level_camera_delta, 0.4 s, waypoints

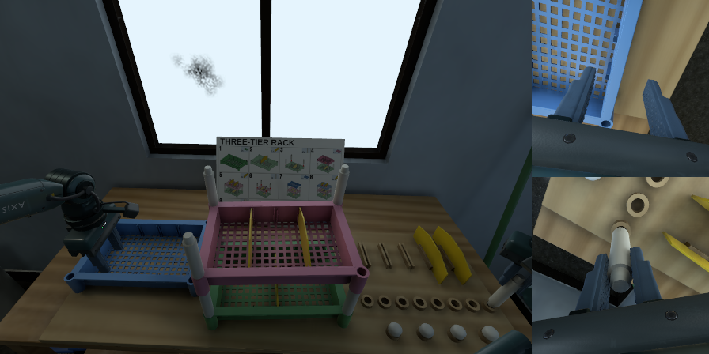R 557 538 317, 0 100 0, -68 0 74, 22. L -360 503 366, 0 100 0, -3 0 -100, 50. Base. Head -22 37. Camera 662, 0 60 80, 100 0 0

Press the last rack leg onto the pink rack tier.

R474456493500499500478 L500500500 B500500500
